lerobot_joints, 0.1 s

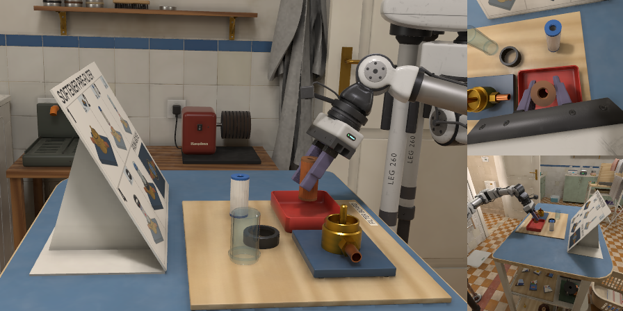R joints -43 95 72 121 -87 -74 148, 694 -210 83, 35 -41 -84, -76 -65 0, 32. Torso joints 511. Base. Camera 1633 107 371, -87 -43 -24, -45 89 3
{"j1.pos": -43.3, "j2.pos": 95.2, "j3.pos": 72.0, "j4.pos": 121.2, "j5.pos": -87.3, "j6.pos": -74.2, "j7.pos": 148.4, "grip.pos": 29, "t1.pos": 510.8, "forward.pos": 0.0, "left.pos": 0.0, "turn_left.pos": 0.0}

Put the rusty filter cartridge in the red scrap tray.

{"j1.pos": -43.3, "j2.pos": 94.9, "j3.pos": 72.3, "j4.pos": 121.4, "j5.pos": -86.9, "j6.pos": -74.1, "j7.pos": 148.3, "grip.pos": 24, "t1.pos": 510.7, "forward.pos": 0.0, "left.pos": -0.1, "turn_left.pos": 0.0}
